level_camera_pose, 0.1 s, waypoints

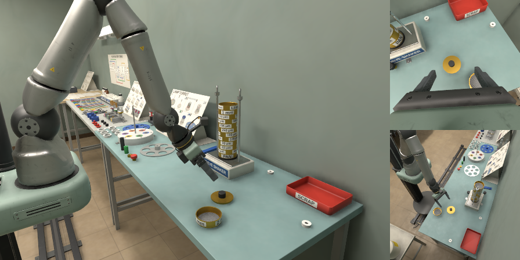R 31 370 766, 55 82 16, 27 0 -96, 95. Base. Camera 500, -1 29 96, 100 3 0
R508592441555582516527500404095 B500500500

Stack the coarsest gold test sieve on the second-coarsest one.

R505605426556582512520501402095
